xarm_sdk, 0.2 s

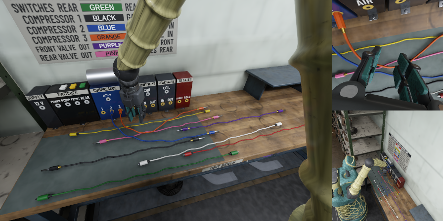R 621 94 87, 8 -2 -100, -29 -96 0, 38. Head -4 39. Camera 136 -6 499, 78 -5 -62, -7 -100 0
arm.set_servo_cartesian([621.3, 94.1, 86.6, -179.7, -4.6, -16.6])
arm.set_gripper_position(289)
head.move(-3.8, 38.6)

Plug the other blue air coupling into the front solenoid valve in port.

arm.set_servo_cartesian([611.6, 40.6, 85.8, -180.1, -4.8, -26.1])
arm.set_gripper_position(311)
